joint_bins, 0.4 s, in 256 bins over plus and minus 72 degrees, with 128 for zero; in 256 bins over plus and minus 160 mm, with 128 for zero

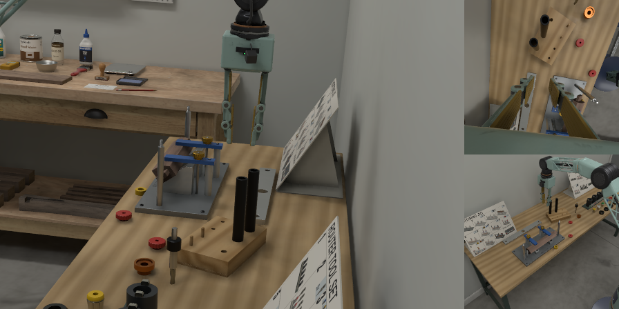R joints 23 41 64 1 76 87, 880 -358 1092, 0 1 -100, -94 34 1, 44. Torso joints 13. Camera 386 -1909 1558, 28 91 -30, 96 -27 6

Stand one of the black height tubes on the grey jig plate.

136 135 111 128 138 119 64 128
